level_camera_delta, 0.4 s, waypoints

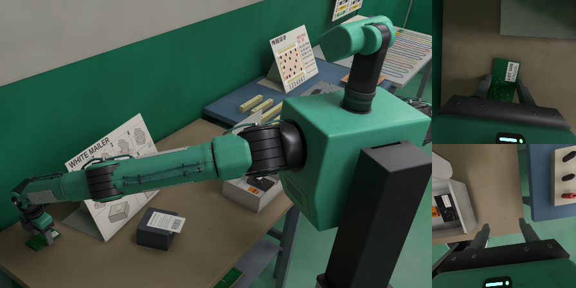R 452 1011 1725, -11 99 8, 57 -1 82, 67. L -472 1138 1188, 10 98 15, 83 0 -56, 56. Base. Camera 1152, 5 52 85, 100 -9 0

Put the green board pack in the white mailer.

R500500500 L500490500500500500490 B500500500
